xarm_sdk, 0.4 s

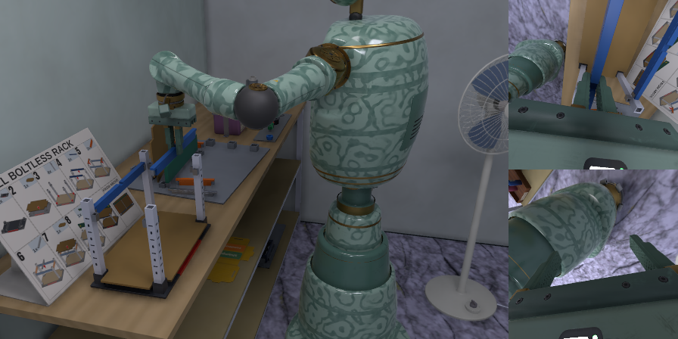R 77 -342 599, 0 49 -87, 1 -87 -49, 110. L 339 493 1098, 1 0 -100, 96 27 1, 12. Base. Camera -418 1367 1566, 46 -78 -42, -86 -50 -2
right.set_servo_cartesian([77.1, -342.1, 599.3, -150.4, 0.0, 0.4])
right.set_gripper_position(850)
left.set_servo_cartesian([338.5, 492.6, 1098.0, 179.6, 0.4, 105.8])
left.set_gripper_position(90)
base.move(0.0, 0.0, 0.0)

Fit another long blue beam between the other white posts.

left.set_servo_cartesian([301.9, 545.1, 1074.0, 179.9, 0.0, 105.9])
left.set_gripper_position(0)
